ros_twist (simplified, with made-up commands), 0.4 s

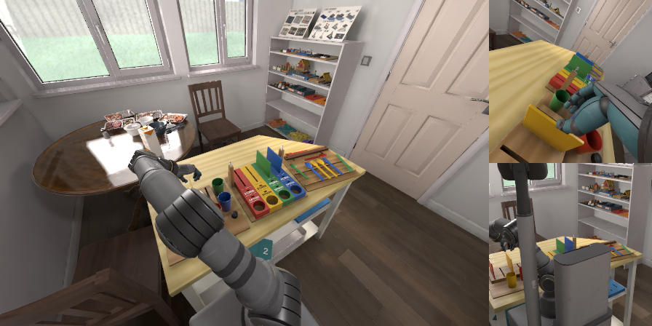R 545 19 171, 25 -8 -97, -11 -99 5, 22, tips 13 22 104, 18 56 106, 3 57 105. Base. Head -33 39. Camera 11 112 661, 65 -43 -63, -55 -83 0

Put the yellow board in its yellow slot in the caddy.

twist: {linear: {x: -0.001, y: -0.001, z: -0.077}, angular: {x: 0.00, y: 0.00, z: 0.00}}
gripper: {position: 0.022}
thumb: {thumb_x: 0.000, thumb_y: 0.000, thumb_z: 0.000}
index: {index_x: 0.000, index_y: 0.000, index_z: 0.000}
middle: {middle_x: 0.000, middle_y: 0.000, middle_z: 0.000}
cmd_vel: {linear: {x: 0.000, y: 0.000}, angular: {z: 0.000}}
head: {pan: 0.00, tilt: 0.00}
